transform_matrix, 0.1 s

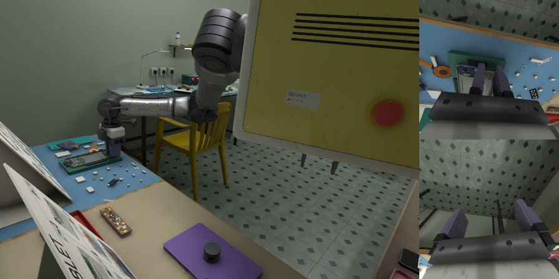R 448 -35 908, 0 0 -100, 0 -100 0, 94. L 180 677 884, 0 0 -100, -35 -94 0, 19. Base. Camera -499 28 1310, 87 34 -37, 40 -91 9
right matrix: 1.000 0.000 0.001 0.448 0.000 -1.000 0.000 -0.035 0.001 0.000 -1.000 0.908; gripper: 0.094
left matrix: 0.936 -0.352 0.001 0.180 -0.352 -0.936 -0.004 0.677 0.003 0.003 -1.000 0.884; gripper: 0.019
base: 0.000 0.000 0.000

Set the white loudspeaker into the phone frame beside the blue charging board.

right matrix: 1.000 0.000 0.001 0.447 0.000 -1.000 0.000 -0.035 0.001 0.000 -1.000 0.908
left matrix: 0.936 -0.352 0.001 0.180 -0.352 -0.936 -0.002 0.677 0.002 0.002 -1.000 0.883; gripper: 0.029
